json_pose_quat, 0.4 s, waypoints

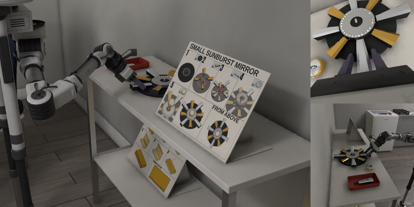R 645 -173 31, 69 -2 -72, -3 -100 -1, 50. Base. Camera -85 -1776 698, 41 82 -39, 89 -45 0
{"arm": {"position": [0.645, -0.173, 0.031], "rotation": [0.002, 0.928, -0.018, 0.372], "gripper": 0.050}, "base": [0.000, 0.000, 0.000]}

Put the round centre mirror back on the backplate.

{"arm": {"position": [0.646, -0.159, 0.070], "rotation": [0.003, 0.940, 0.001, 0.341], "gripper": 0.080}}
